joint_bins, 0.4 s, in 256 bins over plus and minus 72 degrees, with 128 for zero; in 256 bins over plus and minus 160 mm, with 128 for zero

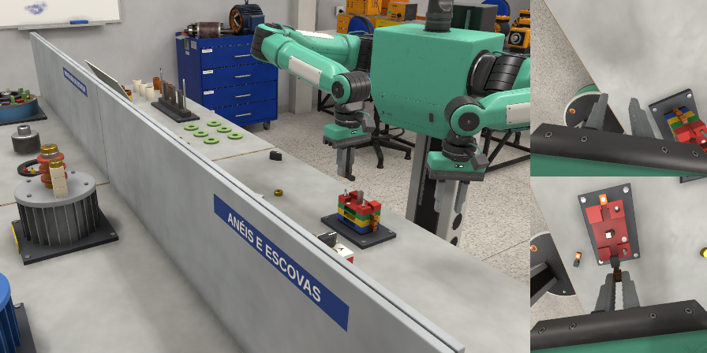R joints 101 7 -99 90 -80 82 3, 541 84 140, 0 0 -100, 98 -20 0, 11. L joints 118 65 -123 119 -84 78 94, 490 338 121, 1 0 -100, 68 -73 1, 32. Torso joints 568. Base. Camera 1447 794 622, -61 -68 -40, -74 67 1

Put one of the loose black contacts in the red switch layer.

126 127 126 128 125 126 128 1 126 129 127 128 125 126 136 74 128 128 128 128
